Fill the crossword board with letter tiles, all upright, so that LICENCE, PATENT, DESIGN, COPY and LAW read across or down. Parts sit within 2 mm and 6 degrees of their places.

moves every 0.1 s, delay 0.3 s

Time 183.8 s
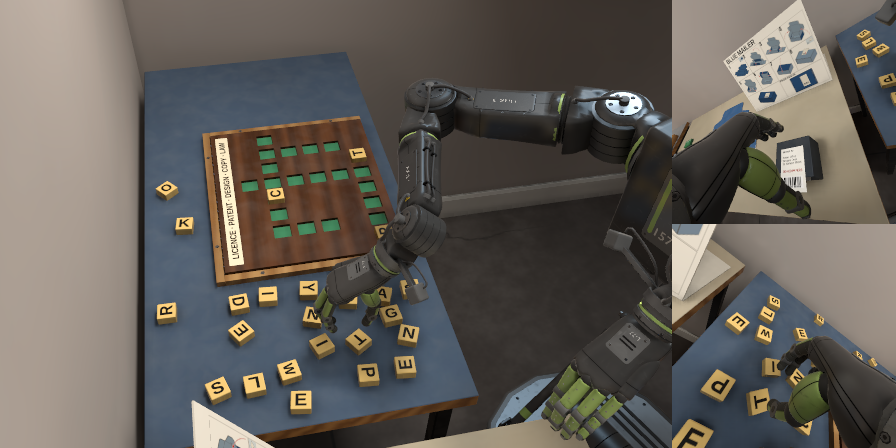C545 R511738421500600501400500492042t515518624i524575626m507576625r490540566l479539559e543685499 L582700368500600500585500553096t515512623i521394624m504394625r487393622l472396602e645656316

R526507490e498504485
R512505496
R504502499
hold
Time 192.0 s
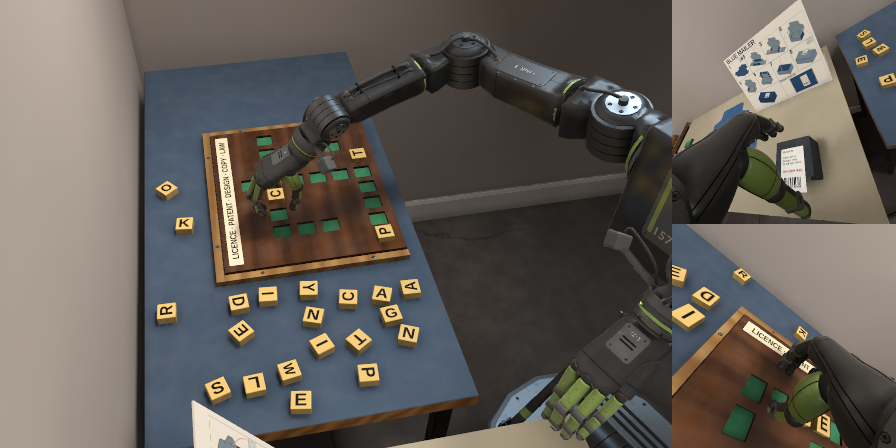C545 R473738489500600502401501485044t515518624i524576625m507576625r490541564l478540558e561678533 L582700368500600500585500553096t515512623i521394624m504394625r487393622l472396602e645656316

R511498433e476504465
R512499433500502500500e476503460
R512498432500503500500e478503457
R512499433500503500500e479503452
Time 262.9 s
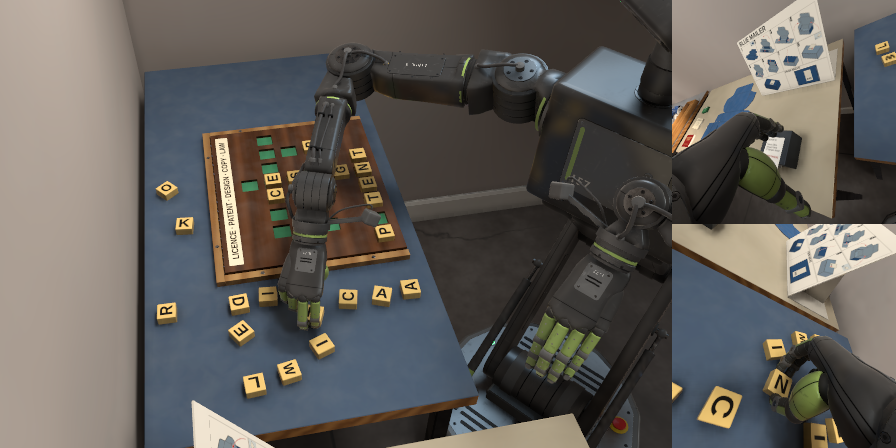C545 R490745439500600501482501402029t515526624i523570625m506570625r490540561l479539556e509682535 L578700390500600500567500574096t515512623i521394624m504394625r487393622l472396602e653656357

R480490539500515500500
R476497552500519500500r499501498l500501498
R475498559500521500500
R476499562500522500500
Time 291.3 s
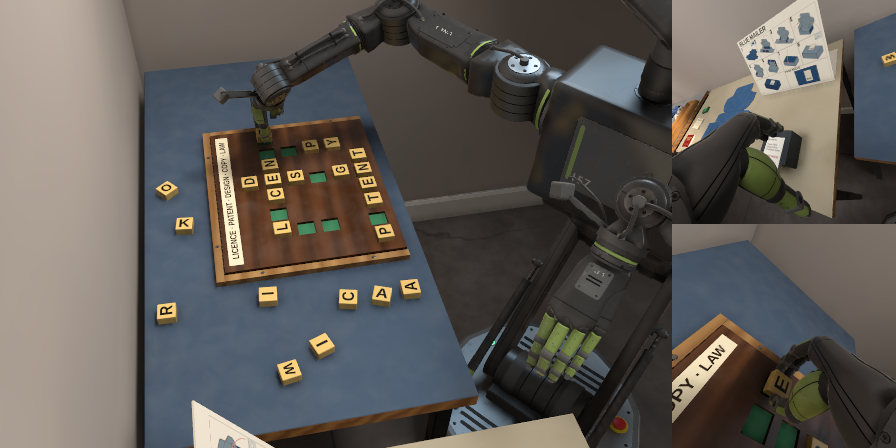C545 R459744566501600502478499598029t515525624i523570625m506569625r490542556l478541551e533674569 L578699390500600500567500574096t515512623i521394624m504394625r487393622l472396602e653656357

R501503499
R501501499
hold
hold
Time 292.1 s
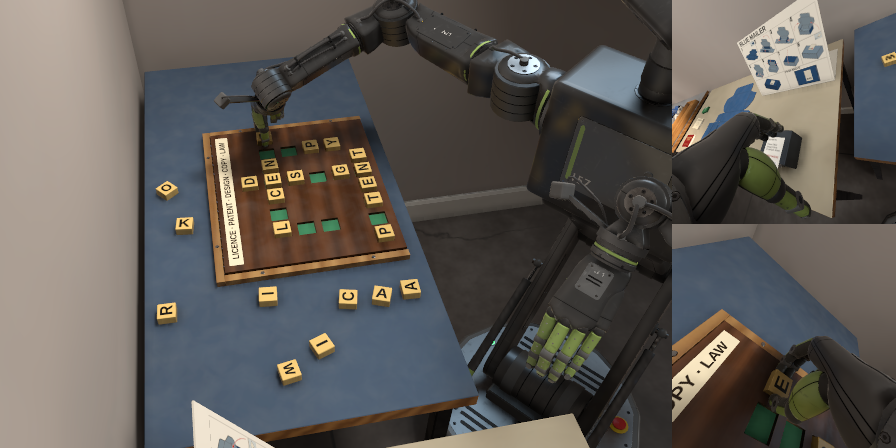C545 R459747566501600502478499598030t515525624i523570625m506569625r490542556l478541551e532674568 L579699390500600500569500572096t515512623i521394624m504394625r487393622l472396602e655657357

R501486499t500495500i500505500m500505500 L523499479500528500500
R501479500 L516499486499520501500
R500476501t500497500i500501500r500498502l500499502 L507499494499510500500
R500476500t500498500i500501500m500501500r500498506l500498505 L502500498500503500500
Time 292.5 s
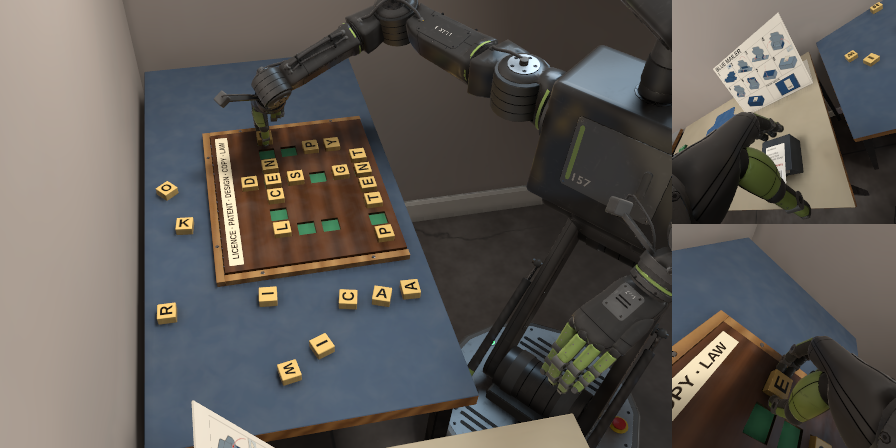C545 R460745565501600502478498598035t515523624i524572625m506572625r490542556l478541551e533674568 L587700382500600500590500543096t515512623i521394624m504394625r487393622l472396602e673663356

R501479499l500499504
R501483499
R501489499r500500502l501500502 L502499499500500500500
Rr500500502
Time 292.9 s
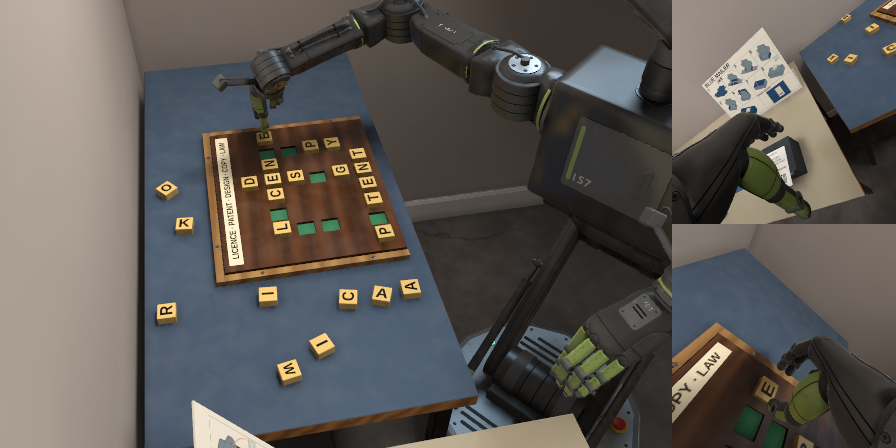C545 R459734566501600501479499598042t515519624i524575625m506575625r490540561l478540555e535673570 L589699380500600500595501531096t515512623i521394624m504394625r487393622l472396602e682666357

Rr500500502l500500502
Rr500500502l500500502
R501499499r500500502
hold
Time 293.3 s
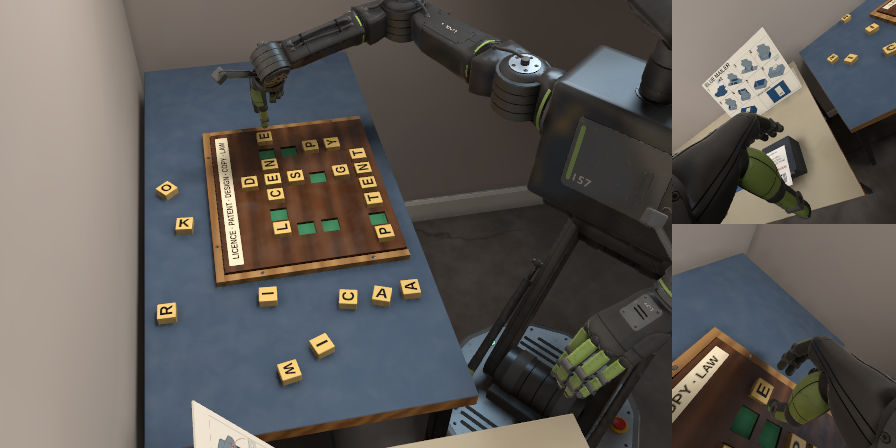C545 R460732565501600502478499598042t515518624i524576625m506575625r490540564l479540557e535673570 L590699380500600500595500531096t515512623i521394624m504394625r487393622l472396602e683666357

Rr500500501l500500501 L501500499
hold
L501501499
L501500499
hold
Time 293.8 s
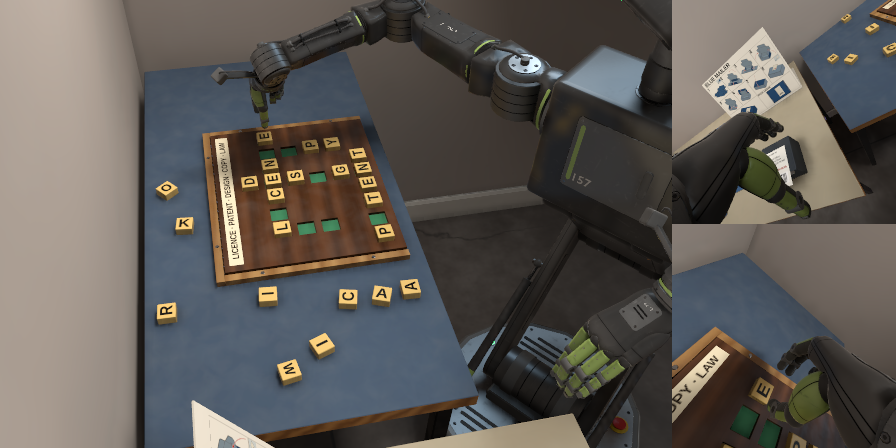C545 R460732565501600502478499598042t515518624i524576625m506575625r490540566l478539559e535673570 L590699380500600499595500531096t515512623i521394624m504394625r487393622l472396602e683666357

hold
B499497500
B496488500
B491476500
B487464501
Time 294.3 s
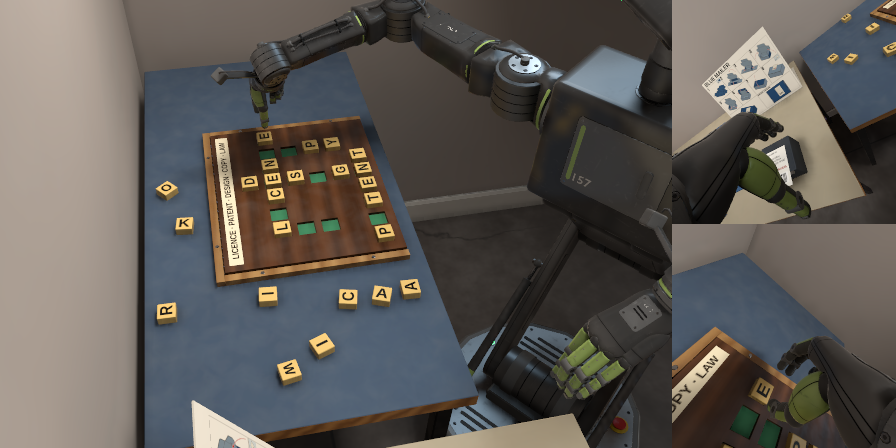C545 R460732565501600502478499598042t515518624i524576625m506575625r490540566l478540559e535673570 L590700380500600500595500531096t515512623i521394624m504394625r487393622l472396602e683666357

B483455501
B481448501
B480446501
B481448501
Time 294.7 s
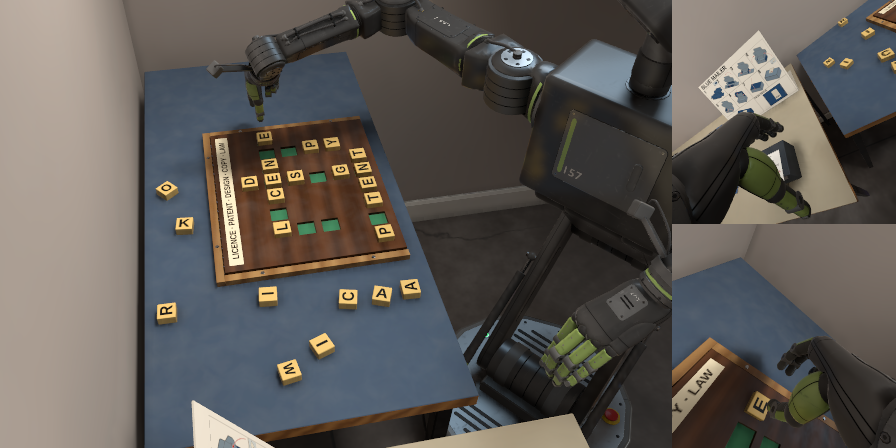C545 R456731573500600502478498598042t515518624i524576625m506575625r490540566l478540559e530673578 L586700387499600500595501531096t515512623i521394624m504394625r487393622l472396602e678666365

B482453501
B485461501
B489471500
B494482500
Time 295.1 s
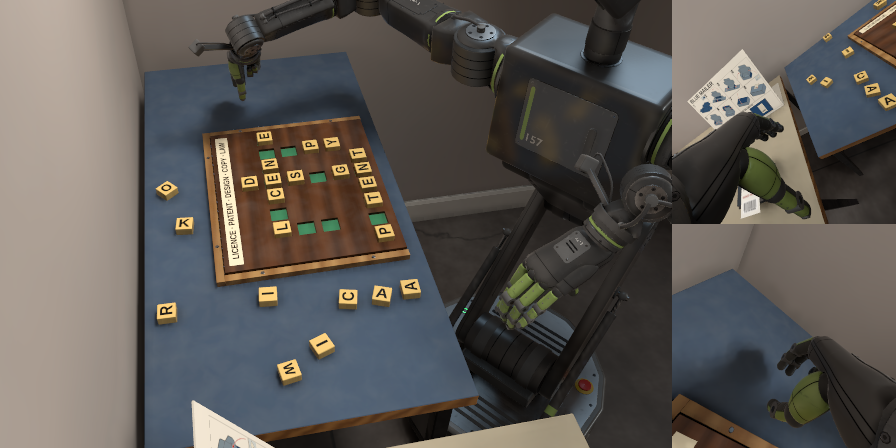C545 R442733597501600501478499598042t515518624i524576625m506575625r490540566l478540559e516673604 L573699413500600499595500531096t515512623i521394624m504394625r487393622l472396602e665666392

hold
hold
hold
hold
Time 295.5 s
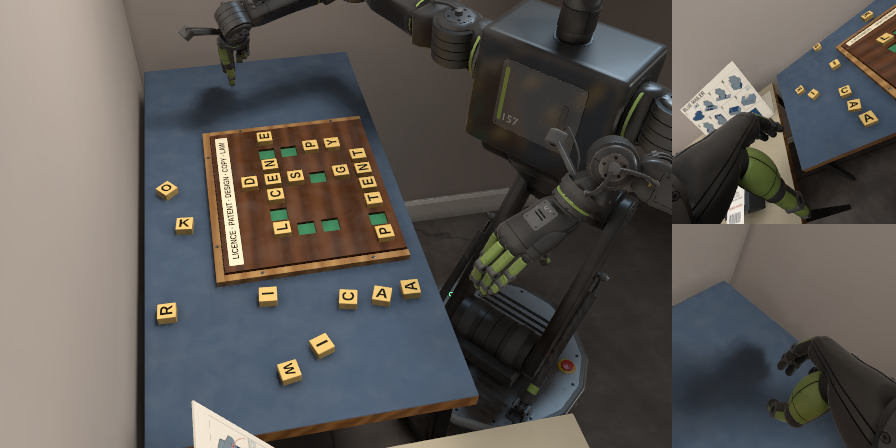C545 R437732608501600501478499598042t515518624i524576625m506575625r490540566l478540559e512673612 L568699423500600499595501532096t515512623i521394624m504394625r487393622l472396602e662666400

hold
hold
hold
hold
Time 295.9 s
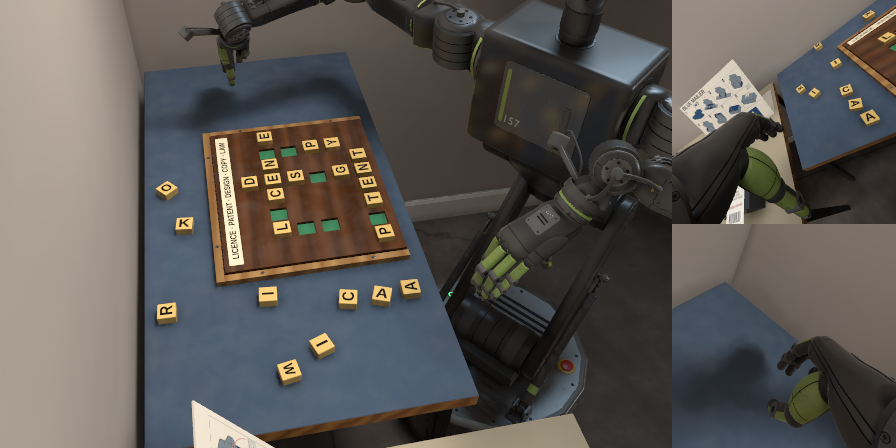C545 R437731606501600502478498598042t515518624i524576625m506575625r490540566l478540559e512673612 L568700421499600500595501532096t515512623i521394624m504394625r487393622l472396602e661666399

hold
hold
R499499492500498500500
R498500482500495500500
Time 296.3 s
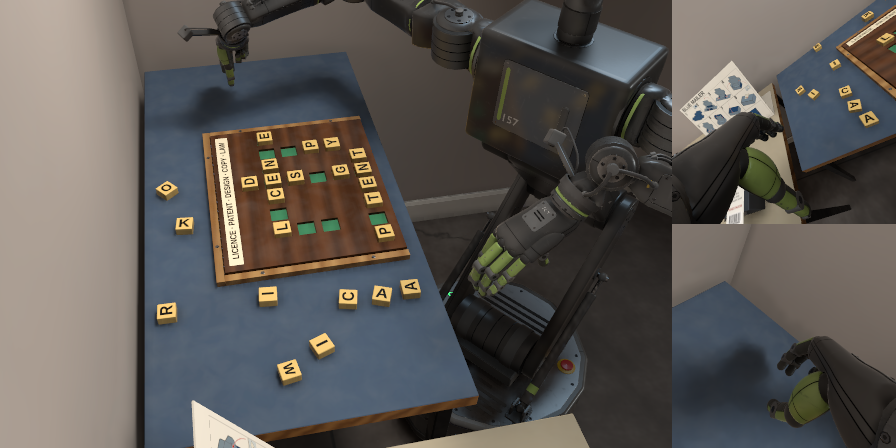C545 R437732607501600502478499598042t515518624i524576625m506575625r490540566l478540559e512673612 L568700422500600499595500532096t515512623i521394624m504394625r487393622l472396602e661666399

R496501464500491500500
R494502448500487500500
R494502436500484500500
R496503431500483500500
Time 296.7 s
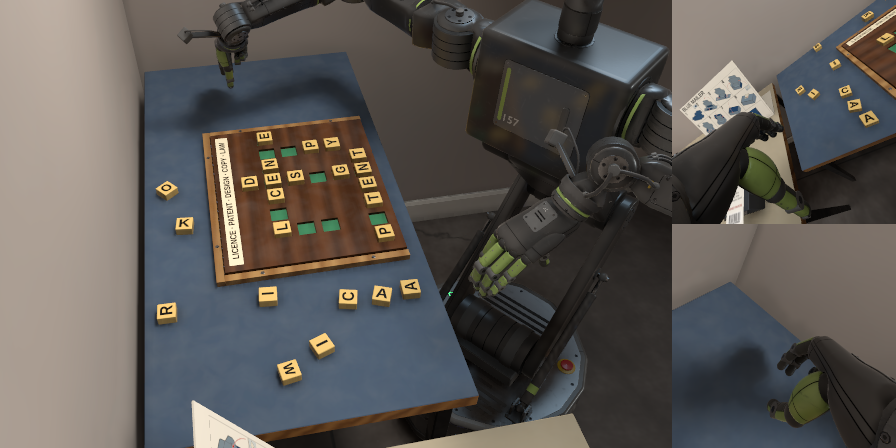C545 R436732603501600502475499597042t515518624i524576625m506575625r490540566l478540559e511673611 L568700422500600499595500532096t515512623i521394624m504394625r487393622l472396602e661666399

R499503431500483500500
R501503432500482500500
R504502430500482500500
R507502430499482500500
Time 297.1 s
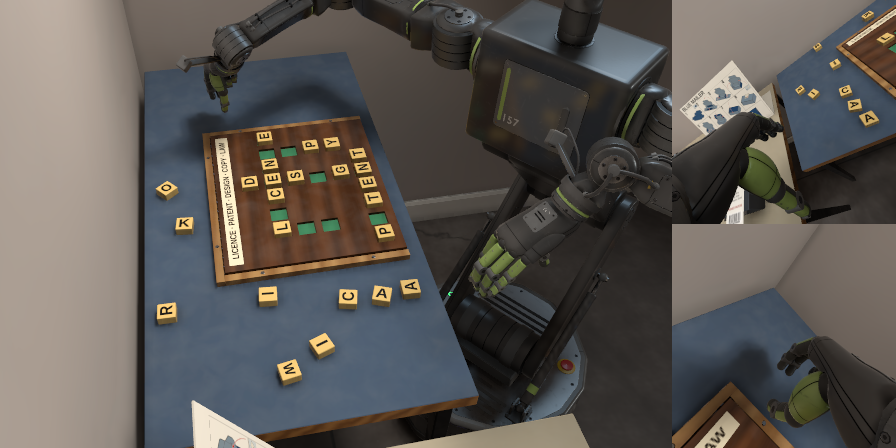C545 R433734574501600502451499587042t515518624i524576625m506575625r490540566l478540559e500674601 L568700422500600500595500532096t515512623i521394624m504394625r487393622l472396602e661666399

R509503430499483500500
R511503431500483501500e479502464
R514503431500482501500
R516501431499482500500
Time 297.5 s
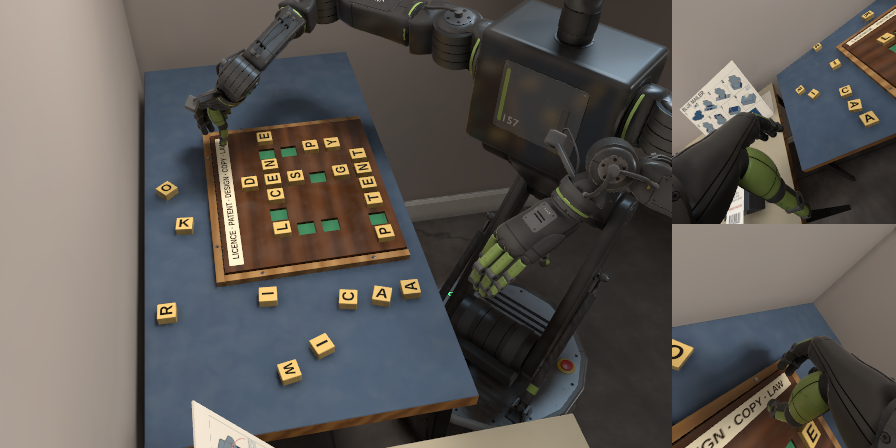C545 R434736548501600502432499574042t515518624i524576625m506575625r490540566l478540559e493676592 L568700422500600500595500532096t515512623i521394624m504394625r487393622l472396602e661666399

R520501432499483499500
R522499433500483500500
R523498435500483501500e491502458
R526498435499482500500e493499454
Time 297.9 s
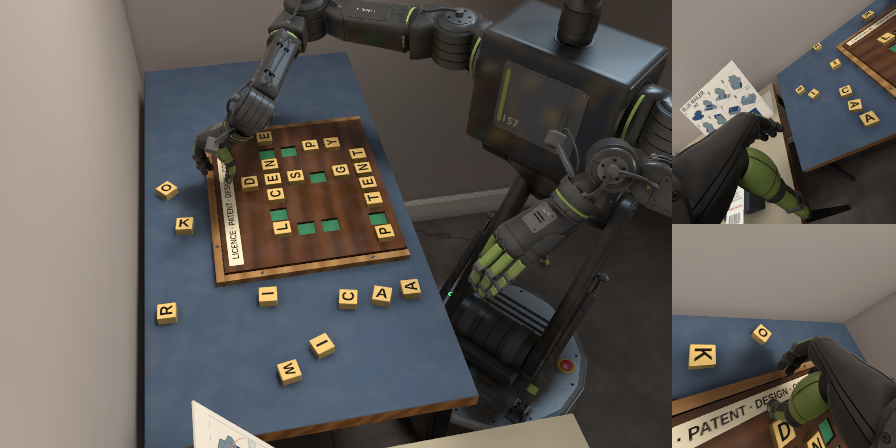C545 R441738514500600501414499551042t515518624i524576625m506575625r490540566l478540559e484678571 L568700422500600500595500532096t515512623i521394624m504394625r487393622l472396602e661666399

R528498437499482500500
R530499438500482500500
R531502440500483500500
R533505442499483500500
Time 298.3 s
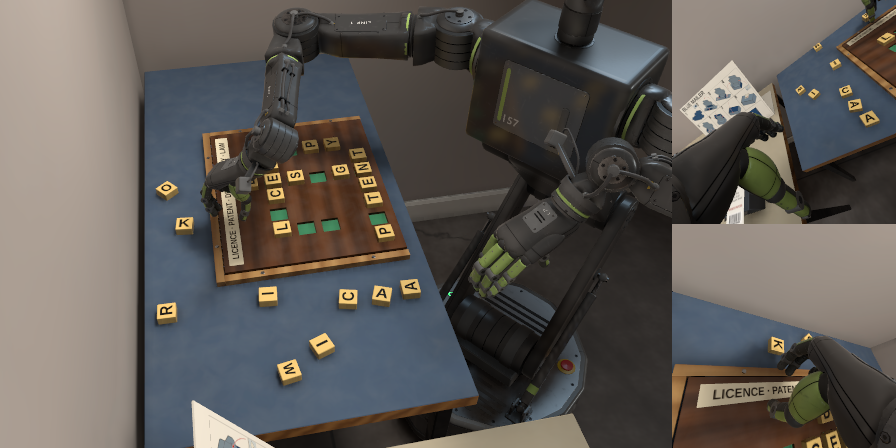C545 R451738485500600501404500527042t515518624i524576625m506575625r490540566l478540559e481678552 L568700422500600500595500532096t515512623i521394624m504394625r487393622l472396602e661666399

R531507451499485500500e506503462
R526507461499488500500
R516506476500492500500
R508505490500496500500
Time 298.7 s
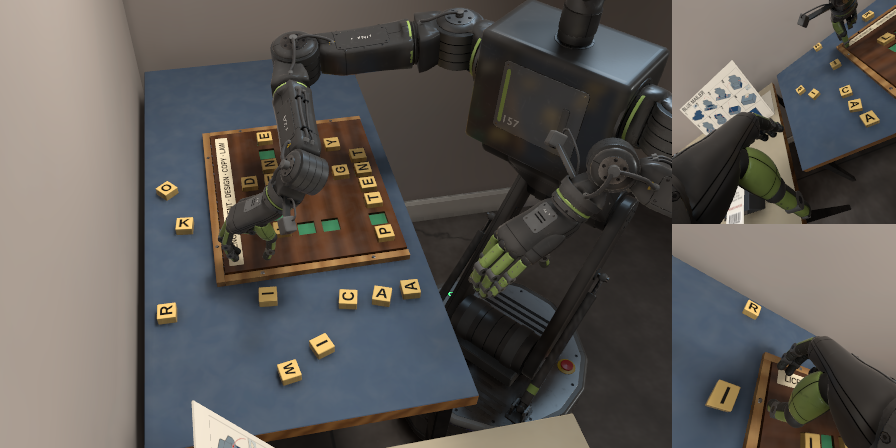C545 R463739462500600502400500504042t515518624i524576625m506575625r490540566l478540559e482681537 L568700422500600500595500532096t515512623i521394624m504394625r487393622l472396602e661666399

R502502498
hold
hold
hold
